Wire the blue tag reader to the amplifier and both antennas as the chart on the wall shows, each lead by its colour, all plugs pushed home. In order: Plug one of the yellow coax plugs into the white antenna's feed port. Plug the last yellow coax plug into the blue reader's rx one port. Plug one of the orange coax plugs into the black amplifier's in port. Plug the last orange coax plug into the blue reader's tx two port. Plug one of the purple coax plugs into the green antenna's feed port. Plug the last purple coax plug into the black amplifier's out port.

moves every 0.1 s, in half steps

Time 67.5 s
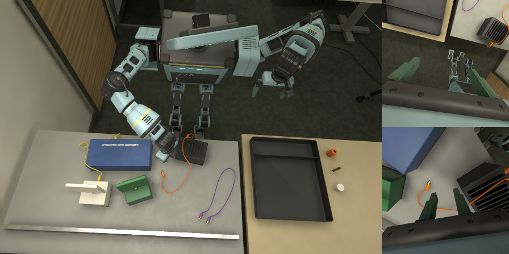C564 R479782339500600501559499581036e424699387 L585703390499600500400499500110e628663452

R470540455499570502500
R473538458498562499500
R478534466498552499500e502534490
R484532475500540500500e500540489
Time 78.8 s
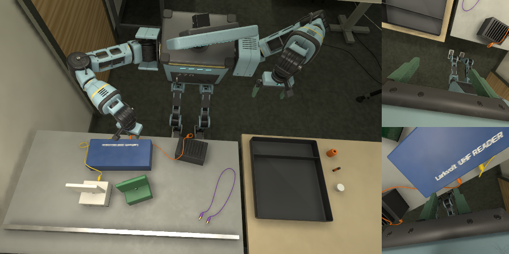C564 R435774364500600501406499534036e380707415 L585704390499600500400499500110e628663452

R511520493500512500500
R505510498
hold
hold
hold
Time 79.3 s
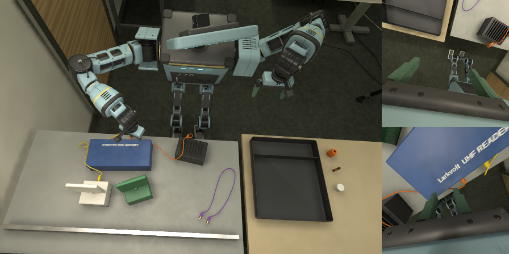C564 R437777363500600501408499539036e381708414 L585703390499600500400499500110e628663452

B505502507
B515505522
B528509540
R503502491500500500500 B538512554
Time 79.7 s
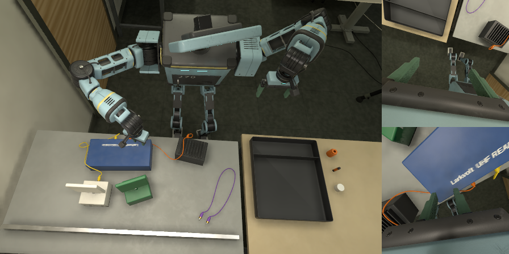C564 R445777354500600500406500533036e387708400 L591703390500600499400500494110e631663453

B544515563
B546516566
B544516564
B539514557
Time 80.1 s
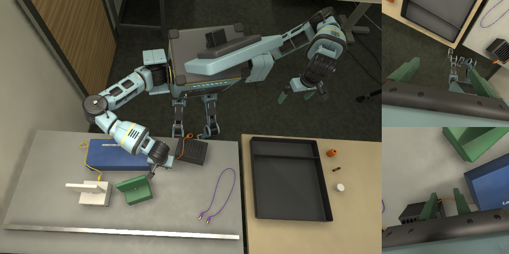C564 R478777323500600501401500515036e412708359 L615704387499600500403499475110e641663458

B531511545
B519507528
B507502511
hold
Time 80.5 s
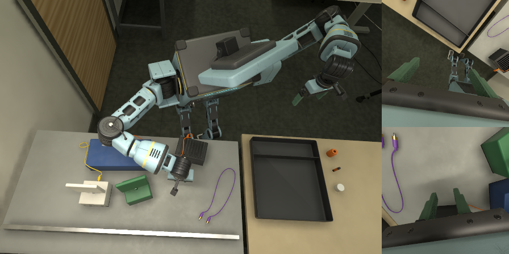C564 R497777311499600501400499505036e427708341 L627704387499600500406499466110e646663461

hold
hold
hold
hold
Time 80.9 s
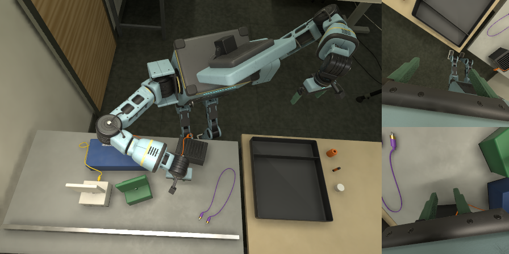C564 R495777312500600501400500506036e426708342 L625703388499600500406499466110e645663461

R499500502
hold
hold
hold
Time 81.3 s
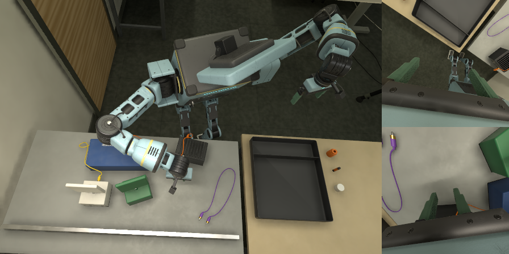C564 R495777312500600500400500505036e426708342 L625703388499600500406499466110e645663461

R509500488500504500500
R518500475500508500500
R532500454500514500500
R545500436500520500500
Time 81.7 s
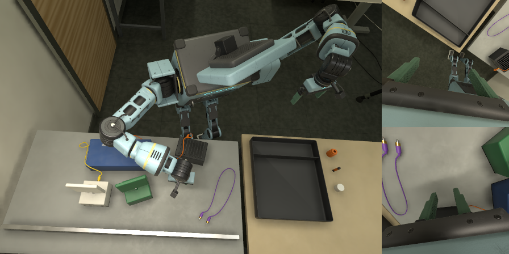C564 R499777307500600501401500511036e431708339 L625703388500600500406499466110e645663461

R554500422500524500500
R556502416498524499500e583496466
R556508416498524499500
R555516420498524499500
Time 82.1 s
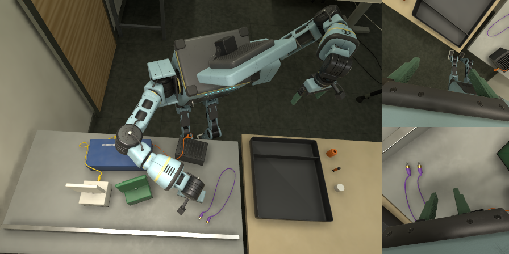C564 R511778290500600501404500529036e448708331 L626703388500600500406500466110e645663461

R551534425498524499500
R546550432498522499500
R538560442498518499500
R532560454498512499500
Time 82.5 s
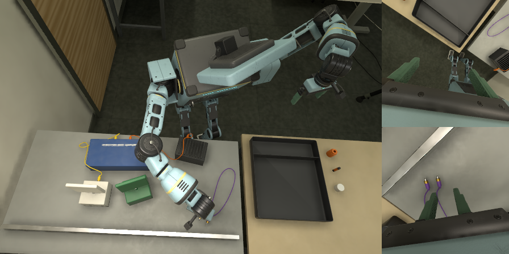C564 R521787275500600501410500544036e466717327 L626703388500600500406499466110e645663461

R519548471498508499500
R510532484
R503514492
R501506498
